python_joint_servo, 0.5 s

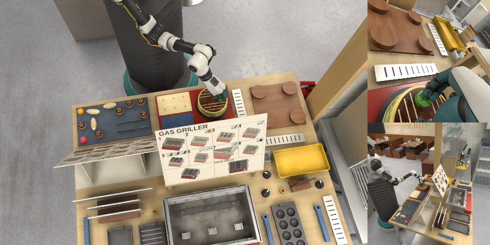R joints 26 -3 86 -3 -73 0, 585 -208 98, 4 1 -100, 100 0 4, 35, tips 15 21 124, 24 70 124, 6 70 124, -10 40 66, -21 39 60. Torso joints 414. Base. Camera 900 -875 1538, -23 29 -93, 81 58 -2
arm.servo_j([0.458, -0.052, 1.507, -0.049, -1.276, 0.006])
arm.gripper.move(0.035)
arm.move_thumb(0.015, 0.021, 0.124)
arm.move_index(0.024, 0.070, 0.124)
arm.move_middle(0.006, 0.070, 0.124)
arm.move_ring(-0.010, 0.040, 0.066)
arm.move_little(-0.021, 0.039, 0.060)
torso.move(0.414)
base.move(0.000, 0.000, 0.000)

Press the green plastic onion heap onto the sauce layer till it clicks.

arm.servo_j([0.492, -0.058, 1.555, -0.055, -1.392, 0.003])
arm.gripper.move(0.039)
arm.move_index(0.024, 0.076, 0.127)
arm.move_middle(0.006, 0.074, 0.126)
arm.move_ring(-0.010, 0.040, 0.067)
